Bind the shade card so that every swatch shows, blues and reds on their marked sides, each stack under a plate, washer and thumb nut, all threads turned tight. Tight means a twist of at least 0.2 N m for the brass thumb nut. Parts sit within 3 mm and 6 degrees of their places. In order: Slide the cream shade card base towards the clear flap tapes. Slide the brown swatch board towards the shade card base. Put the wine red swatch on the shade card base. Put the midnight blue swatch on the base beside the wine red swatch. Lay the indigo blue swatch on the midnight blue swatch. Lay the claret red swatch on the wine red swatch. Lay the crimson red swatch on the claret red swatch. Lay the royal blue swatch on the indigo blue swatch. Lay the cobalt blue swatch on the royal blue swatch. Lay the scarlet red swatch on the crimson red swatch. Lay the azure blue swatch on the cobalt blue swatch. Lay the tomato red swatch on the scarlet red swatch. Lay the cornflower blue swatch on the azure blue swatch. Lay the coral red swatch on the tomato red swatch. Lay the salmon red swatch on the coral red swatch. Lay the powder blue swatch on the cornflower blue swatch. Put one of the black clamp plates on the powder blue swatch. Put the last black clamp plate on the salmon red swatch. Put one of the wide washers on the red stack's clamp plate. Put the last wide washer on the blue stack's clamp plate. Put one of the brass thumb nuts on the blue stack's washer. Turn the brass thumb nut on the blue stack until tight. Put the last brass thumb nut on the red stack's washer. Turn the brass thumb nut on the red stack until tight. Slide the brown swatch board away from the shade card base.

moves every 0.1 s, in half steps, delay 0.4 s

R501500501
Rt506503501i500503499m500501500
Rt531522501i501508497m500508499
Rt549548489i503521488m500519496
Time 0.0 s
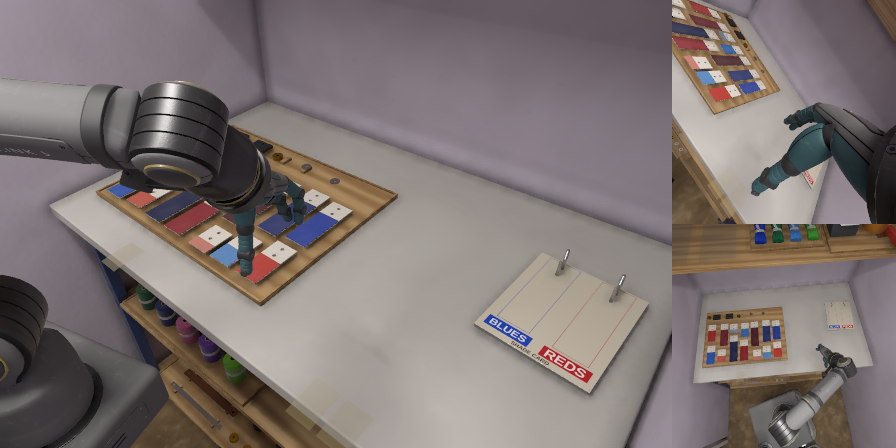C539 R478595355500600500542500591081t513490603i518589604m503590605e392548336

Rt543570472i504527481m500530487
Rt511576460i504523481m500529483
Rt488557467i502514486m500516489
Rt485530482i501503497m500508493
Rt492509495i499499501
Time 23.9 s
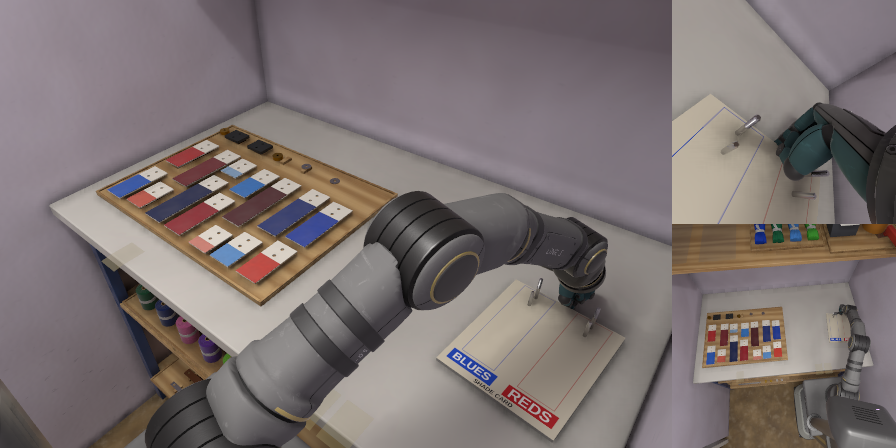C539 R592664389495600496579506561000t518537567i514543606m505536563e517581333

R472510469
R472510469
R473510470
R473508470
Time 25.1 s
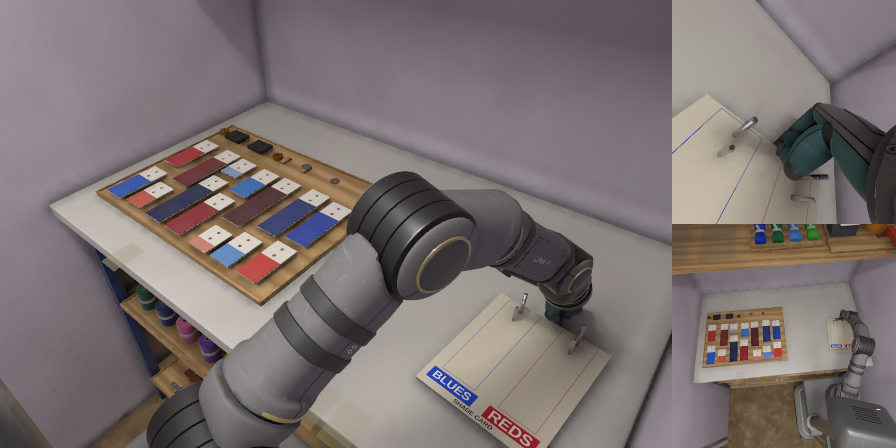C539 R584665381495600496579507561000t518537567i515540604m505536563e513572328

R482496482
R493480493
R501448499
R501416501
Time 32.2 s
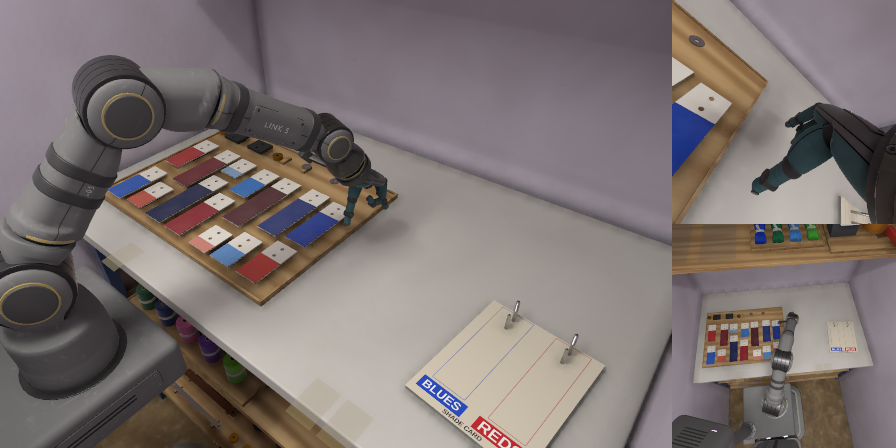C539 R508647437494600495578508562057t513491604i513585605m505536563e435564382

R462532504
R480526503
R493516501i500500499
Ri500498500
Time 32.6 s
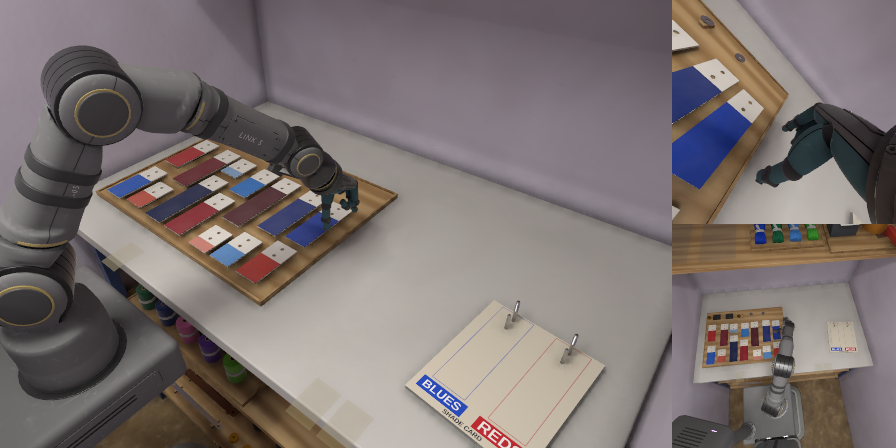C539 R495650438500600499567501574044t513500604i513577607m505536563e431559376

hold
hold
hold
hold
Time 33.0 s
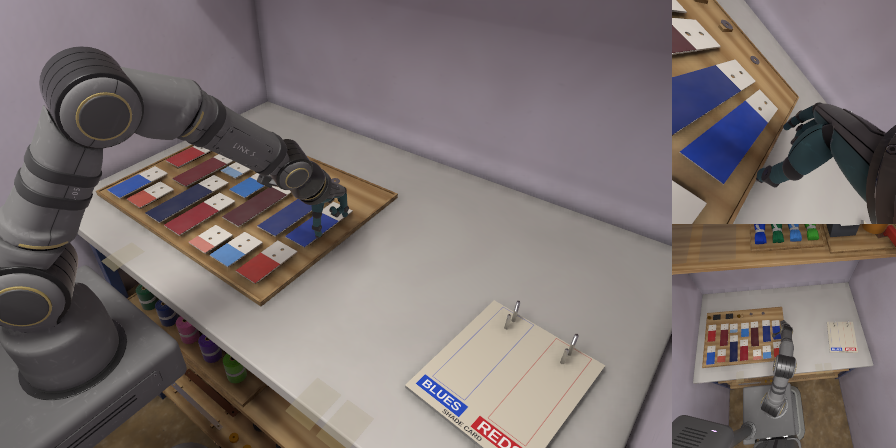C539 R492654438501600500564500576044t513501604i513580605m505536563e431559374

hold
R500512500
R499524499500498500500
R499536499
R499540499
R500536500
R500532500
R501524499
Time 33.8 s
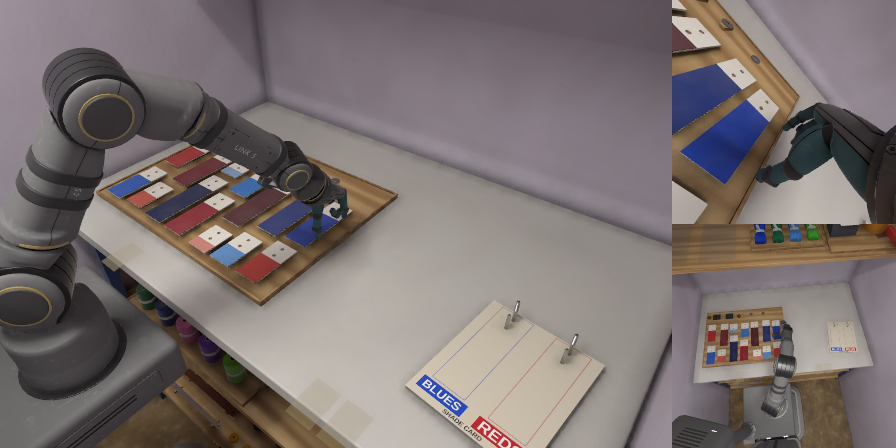C539 R491656438501600500564500577044t513501604i513578605m505536563e432560375

R501518499
hold
Ri499500500
hold
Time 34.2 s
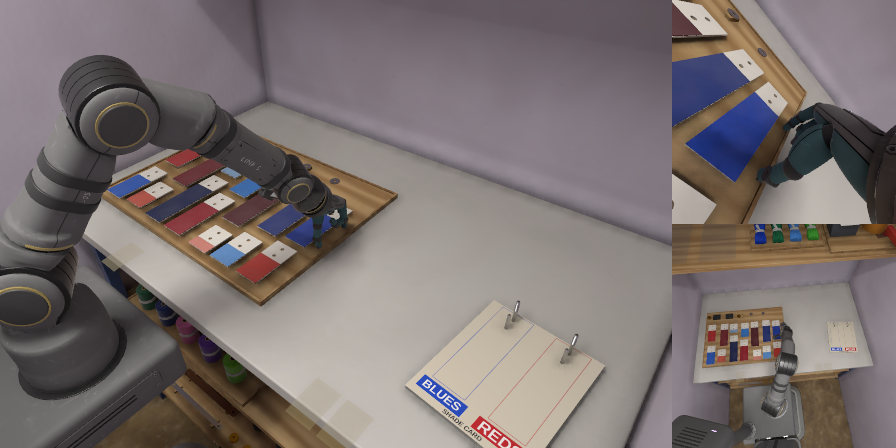C539 R491661438501600500564500577044t513501604i513578605m505536563e435562375

hold
R506504494
R511502491
R520502483
R528502477t497501500i499499500
R537502469
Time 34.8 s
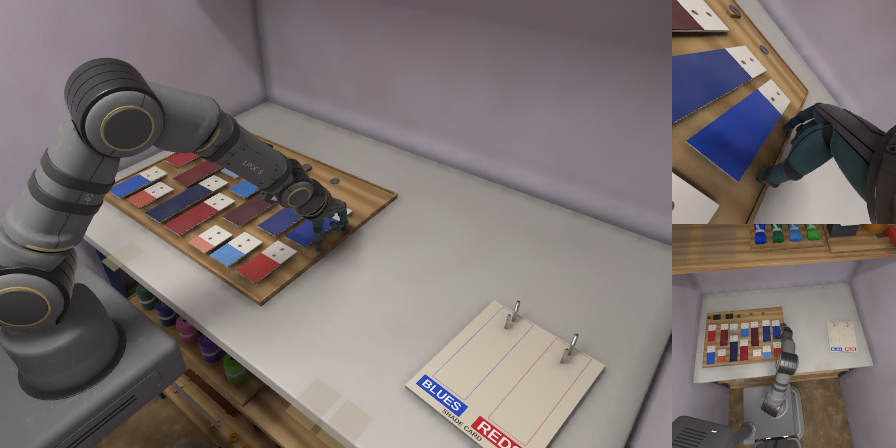C539 R491663438501600500564500577044t513501604i513578605m505536563e436563376

R549502459
R561502450i496499500
R563502447i495499500
R562502449t493500500i496499500
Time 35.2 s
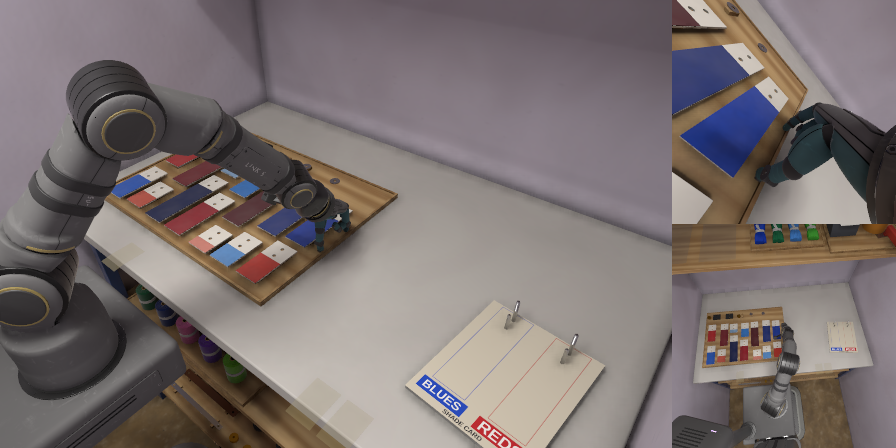C539 R493663437500600500563500577044t516501604i514578605m505536563e437563374

R563502447t492500500i496499500
R563502447i496499500
R563502447t491501500i495499500
R562502446
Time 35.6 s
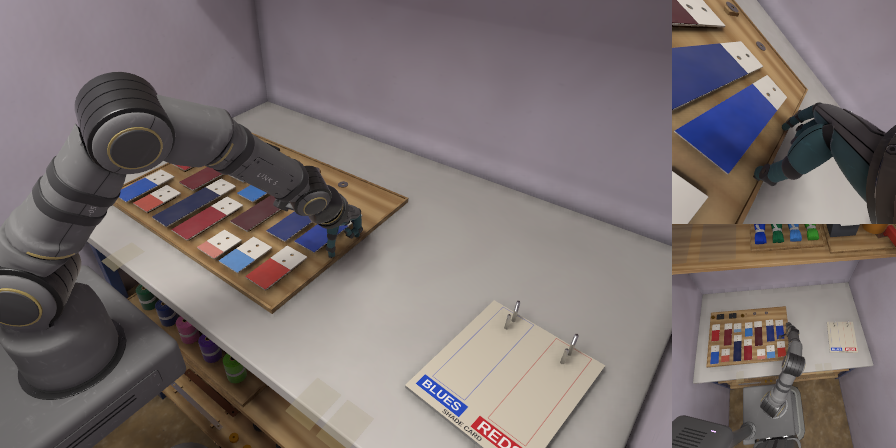C539 R499663432500600500563500578044t517501604i515578606m505536563e441565369

R562502446t496504500i498496500
R562502446t498512500i500489500m500500498
R562502446t499522499i501479499m500500497
R562502446t498526498i500475498
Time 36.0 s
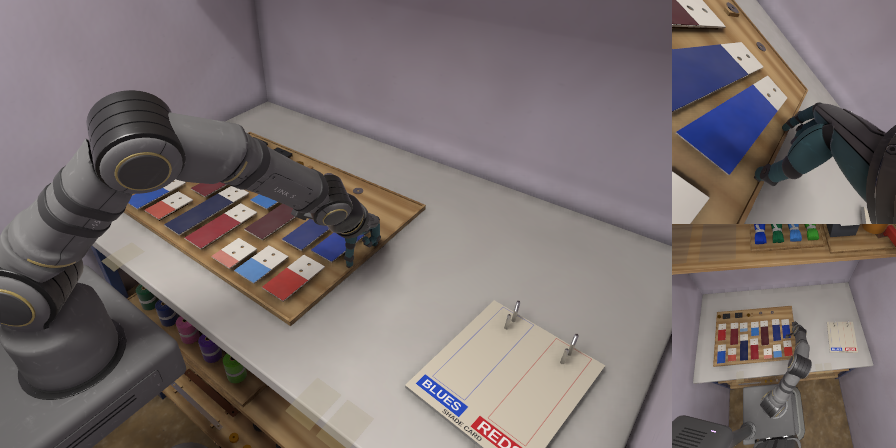C539 R508663425500600500563500577044t515501605i514578606m505536563e445568364

R562504446t497515499i499484499m500500497
R561504447t496501500i498495500m500500497
R556504449t496491501i498505500
R552504453t496488501i498508500m500500497
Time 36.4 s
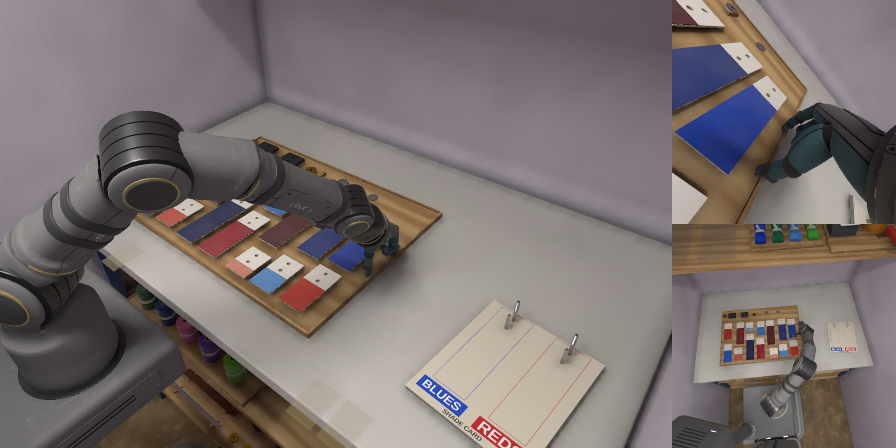C539 R516663418500600500563500577035t517507605i515573606m505537561e448572359

R548504457t495487500i497511500
R539504466t495488500i497511500
R532504473t495489500i497511500
R520502483i498511500m500500501
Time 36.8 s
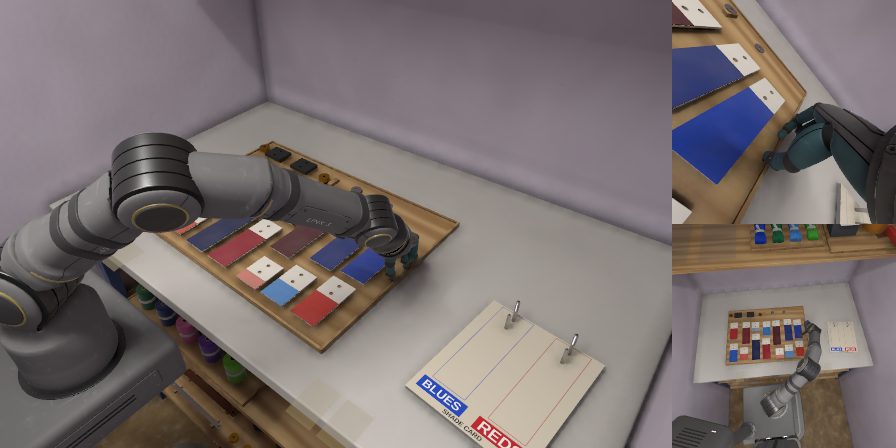C539 R524662411500600501563499577016t518520604i515561606m505537558e451576356

R510498490t496493500m500500503
R503490497
R500480500t496495500i498507500m500500503
R499466501t496496500
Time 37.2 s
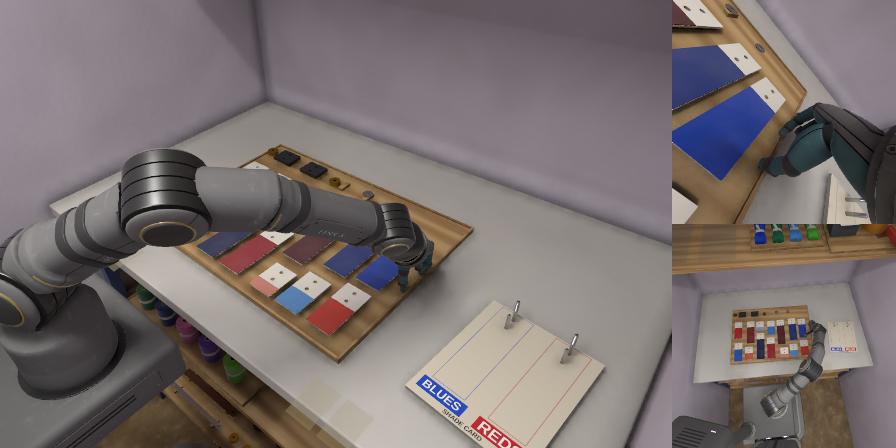C539 R529663407500600501563500577028t517510605i515565606m505537556e453580354

R499458501m500500502
R499466501t499497499i500502499m500500503
Ri500502499
hold
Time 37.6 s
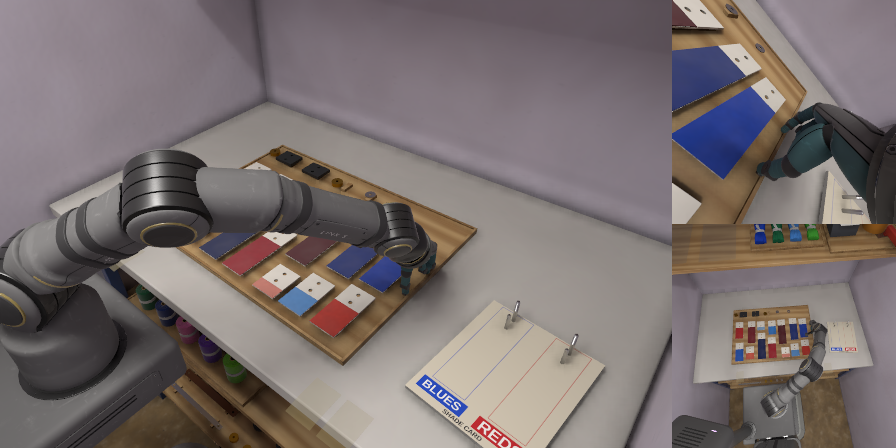C539 R530662406500600500564500577037t516505605i514574606m505537559e453579354

hold
hold
R494482506
R487466510501504501500
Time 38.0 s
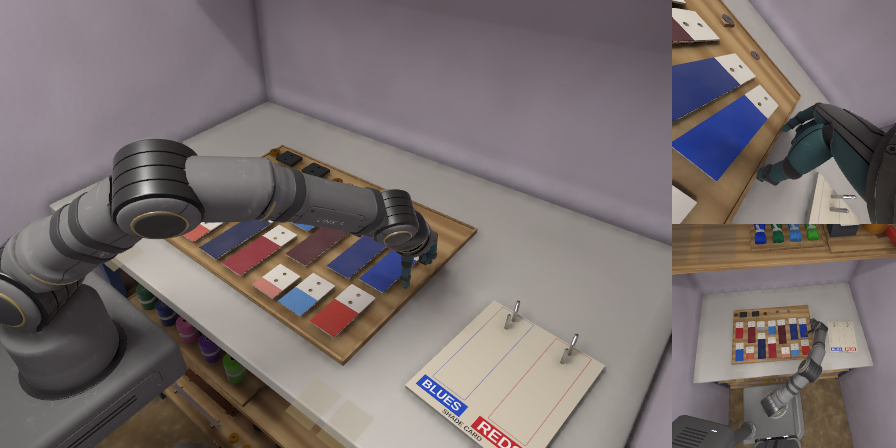C539 R530656406501600500564500577042t513502604i513577605m505536562e451576354

R477456517503516503500
R469460523506532506500
R463470528509542508500
R458478531510548510500
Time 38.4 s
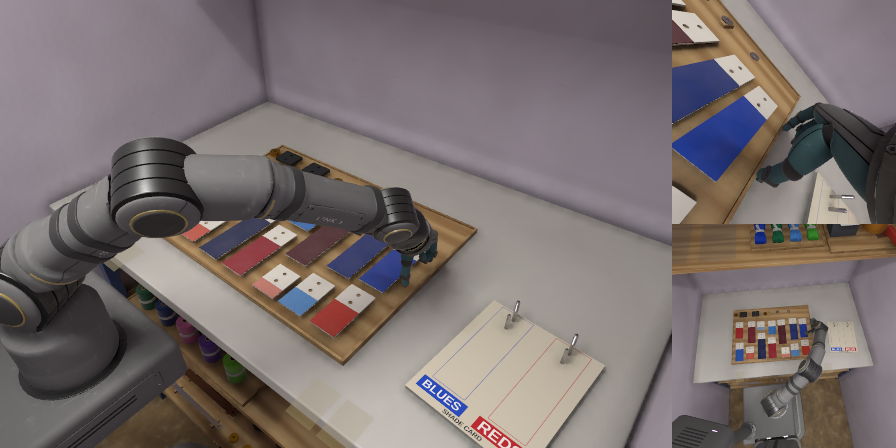C539 R530655406501600500564500577044t513501604i513578605m505536562e451576355

R456486533513550510500
R453490533511552508500
R453496533513552507500
R453498533513550507500
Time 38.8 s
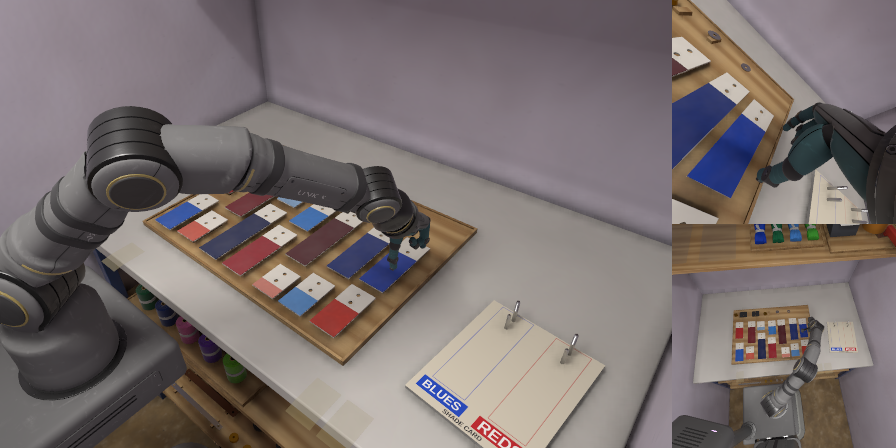C539 R525649410498600503575499566044t513501604i513578605m505536562e446569358

R453498533514550506500
R453498533514550503500
R452498534514552503500
R452500534514552503500
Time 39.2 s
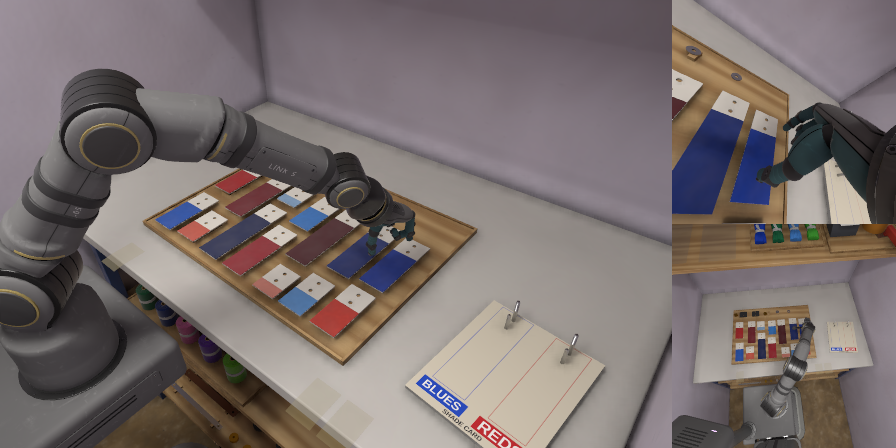C539 R518648415495599511590500543044t513501604i513578605m505536562e438562366

R452500534516552501500
R453500533514552500500
R452500534514550497500
R452500534514550497500
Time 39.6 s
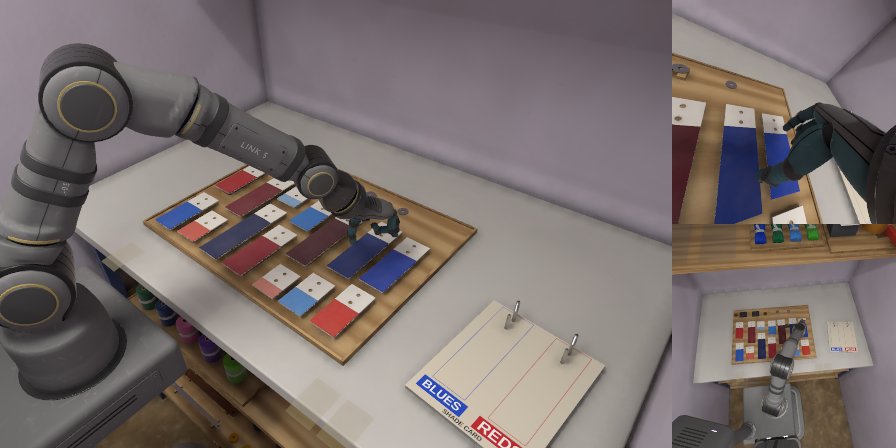C539 R510648421497598519599500517044t513501604i513578605m505536562e429558376

R454500536514550497500
R454502536513552496500
R454504536514552494500
R452508537513552493500
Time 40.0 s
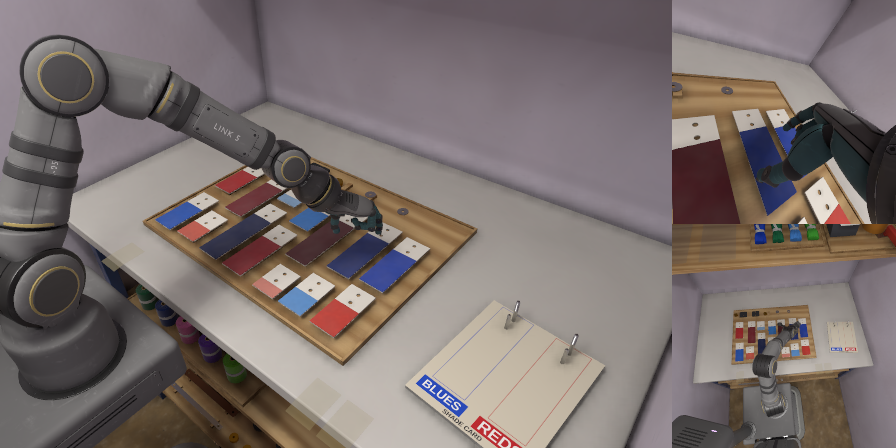C539 R503648426503596527599500489044t513501604i513578605m505536562e418558389

R454512536514550491500
R455518534511548491500
R462528527510542493500
R470538521507532493500
